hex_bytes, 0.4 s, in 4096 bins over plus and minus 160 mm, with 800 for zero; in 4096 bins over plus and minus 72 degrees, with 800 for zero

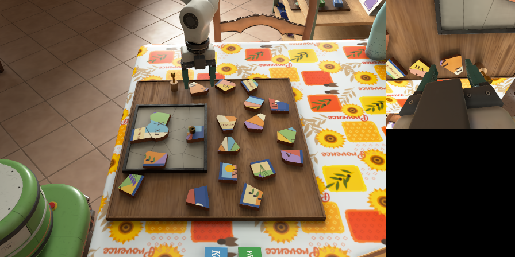R -14 710 984, 0 100 0, -99 0 -13, 70. Base. Camera 759, -3 68 74, 100 4 0

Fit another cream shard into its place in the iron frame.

7FE80681A800800800417800800800
